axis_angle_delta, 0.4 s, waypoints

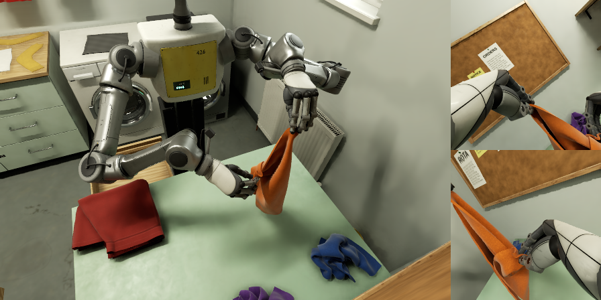R 629 25 1128, -7 82 -57, 100 8 0, 1, tips 17 42 133, 26 58 135, 7 60 136, -11 63 133. L 629 129 1312, 56 -15 -82, -79 21 -58, 0, tips 17 -42 135, 27 -55 136, 7 -54 136, -11 -51 132. Base. Camera 978 -244 1748, -59 29 -75, 39 92 5

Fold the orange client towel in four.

right position: 0.0 0.0 0.0; rotation: -0.95 -0.30 0.07 0.1; gripper: 4.1; thumb: -0.3 -1.9 0.0; index: -0.1 2.1 0.0; middle: -0.1 2.0 0.0; ring: 0.0 1.6 -0.1
left position: 0.0 0.0 0.1; thumb: 0.6 -4.4 -2.5; index: -0.9 2.7 -1.4; middle: -0.2 1.4 -0.8; ring: 0.0 0.0 0.0
base: 0.0 0.0 0.0
